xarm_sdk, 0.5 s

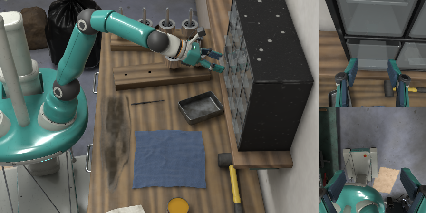R 524 -197 249, 0 0 -100, 0 -100 0, 96. L 309 731 437, 17 90 -41, 98 -19 0, 55. Camera 1464 235 1540, -66 16 -73, 22 97 2
right.set_servo_cartesian([523.7, -197.4, 249.2, -180.0, 0.1, 0.0])
right.set_gripper_position(850)
left.set_servo_cartesian([309.2, 730.6, 437.1, 179.7, -65.9, 79.4])
left.set_gripper_position(491)

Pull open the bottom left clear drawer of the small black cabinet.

left.set_servo_cartesian([295.4, 664.3, 437.9, 179.8, -65.8, 79.3])
left.set_gripper_position(389)
